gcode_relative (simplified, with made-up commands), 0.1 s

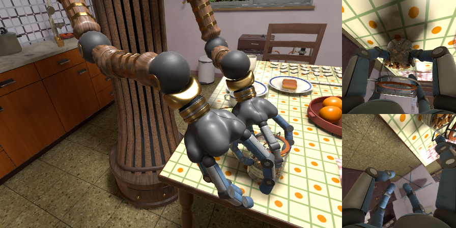R 822 305 163, 43 50 -75, 35 68 65, 40, tips 0 -30 179, 125 0 171, 0 30 179, -30 0 179. L 656 437 77, 44 29 -85, -90 7 -44, 100, tips 0 57 177, 54 1 178, 1 -62 178, -57 -1 178. Camera 1063 155 517, -84 1 -55, 6 100 -7

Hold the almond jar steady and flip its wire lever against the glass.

T1 G91 G1 X-0.2 Y0.8 Z0.7 A0.0 B0.0 C0.0 S39.6
T2 G91 G1 X0.0 Y0.0 Z0.0 A0.0 B0.0 C0.0 S84.8
